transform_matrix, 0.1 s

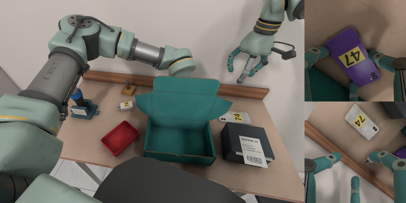R 628 -115 995, 0 0 -100, -42 91 0, 60, tips 0 -38 147, 33 19 147, -33 19 147. L 493 89 835, 1 0 -100, 100 5 1, 88, tips 0 36 148, 50 -34 146, -49 -33 146. Base. Camera 101 29 1310, 64 25 -73, 36 -93 0
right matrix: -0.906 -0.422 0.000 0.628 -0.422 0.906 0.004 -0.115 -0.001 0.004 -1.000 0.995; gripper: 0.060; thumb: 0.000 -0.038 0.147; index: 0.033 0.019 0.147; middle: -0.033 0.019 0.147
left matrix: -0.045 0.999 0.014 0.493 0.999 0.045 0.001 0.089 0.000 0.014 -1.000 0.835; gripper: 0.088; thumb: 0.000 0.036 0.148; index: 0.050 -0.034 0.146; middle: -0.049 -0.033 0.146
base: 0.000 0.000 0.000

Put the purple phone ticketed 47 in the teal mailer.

right matrix: -0.906 -0.422 -0.001 0.628 -0.422 0.906 0.004 -0.115 -0.001 0.004 -1.000 0.995; thumb: 0.000 -0.037 0.147
left matrix: -0.045 0.999 0.007 0.490 0.999 0.045 0.006 0.090 0.006 0.007 -1.000 0.834; gripper: 0.073; thumb: 0.000 0.023 0.145; index: 0.049 -0.029 0.147; middle: -0.049 -0.029 0.147
